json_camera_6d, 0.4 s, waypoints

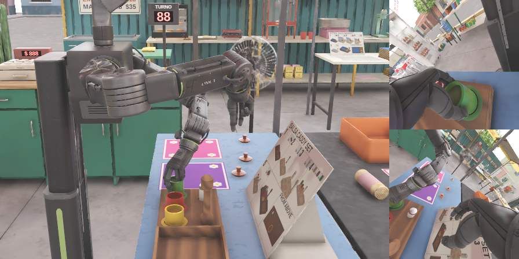R 116 -15 1191, 0 95 31, 31 -29 91, 44, tips 13 11 104, 20 67 105, 5 68 105, -8 34 56, -17 33 50. L -63 176 1391, 0 95 30, 62 -24 75, 49, tips 13 -7 105, 20 -69 105, 5 -69 105, -8 -36 47, -18 -35 43. Base. Camera 670, 0 -95 -31
{"right": {"position": [0.116, -0.015, 1.191], "rotation": [-0.952, -0.094, 0.291, 0.306, -0.291, 0.907], "gripper": 0.044, "thumb": [0.013, 0.011, 0.104], "index": [0.020, 0.067, 0.105], "middle": [0.005, 0.068, 0.105], "ring": [-0.008, 0.034, 0.056], "little": [-0.017, 0.033, 0.050]}, "left": {"position": [-0.063, 0.176, 1.391], "rotation": [-0.783, -0.190, 0.593, 0.622, -0.236, 0.746], "gripper": 0.049, "thumb": [0.013, -0.007, 0.105], "index": [0.020, -0.069, 0.105], "middle": [0.005, -0.069, 0.105], "ring": [-0.008, -0.036, 0.047], "little": [-0.018, -0.035, 0.043]}, "base": [0.000, 0.000, 0.000]}

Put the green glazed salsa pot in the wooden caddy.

{"right": {"position": [0.116, -0.015, 1.191], "rotation": [-0.952, -0.093, 0.291, 0.306, -0.290, 0.907], "gripper": 0.045, "thumb": [0.012, 0.010, 0.104], "index": [0.020, 0.067, 0.105], "middle": [0.005, 0.068, 0.105], "ring": [-0.008, 0.034, 0.055], "little": [-0.017, 0.033, 0.050]}, "left": {"position": [-0.063, 0.186, 1.394], "rotation": [-0.783, -0.189, 0.593, 0.622, -0.236, 0.746], "gripper": 0.035, "thumb": [0.014, -0.028, 0.102], "index": [0.019, -0.059, 0.105], "middle": [0.005, -0.059, 0.103], "ring": [-0.008, -0.035, 0.047], "little": [-0.018, -0.034, 0.043]}, "base": [0.000, 0.000, 0.000]}
